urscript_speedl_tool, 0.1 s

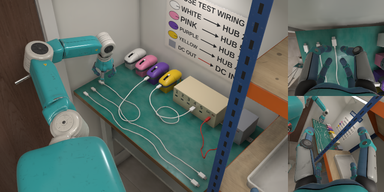R 206 632 315, -17 15 97, 98 9 16, 126, tips 0 -73 123, 72 0 123, 0 72 123, -72 0 123. L -188 944 1160, -12 96 24, 10 -23 97, 35, tips 0 24 123, 24 0 123, 0 -24 123, -24 0 123. Base. Camera 1011, 0 68 73, 100 0 0

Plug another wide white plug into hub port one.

speedl(in_tool([0.000, 0.000, 0.000, 0.00, 0.00, 0.00]), a=5) # right
rq_move(0) # right
set_thumb([0.000, 0.000, 0.000]) # right
set_index([0.000, 0.000, 0.000]) # right
set_middle([0.000, 0.000, 0.000]) # right
set_ring([0.000, 0.000, 0.000]) # right
speedl(in_tool([0.005, 0.003, 0.082, 0.14, 0.16, -0.46]), a=5) # left
rq_move(184) # left
set_thumb([0.000, 0.000, 0.000]) # left
set_index([0.000, 0.000, 0.000]) # left
set_middle([0.000, 0.000, 0.000]) # left
set_ring([0.000, 0.000, 0.000]) # left
set_base([0.000, 0.000, 0.00])
